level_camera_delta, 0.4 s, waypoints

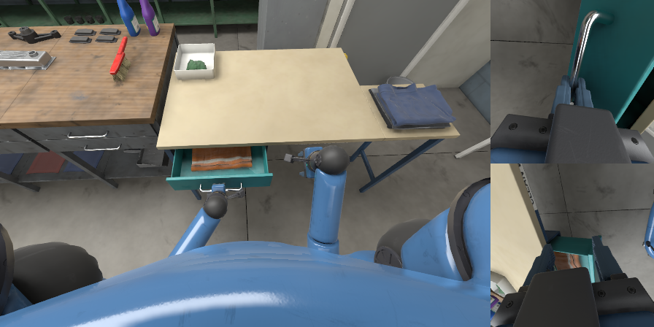R 214 626 343, -3 90 44, 5 44 -90, 60. L -104 803 311, -3 81 59, -4 -59 81, 11. Base. Camera 1511, 0 88 48, 100 0 0

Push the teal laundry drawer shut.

R500501501500500500500 L495499616527500501489 B500500500
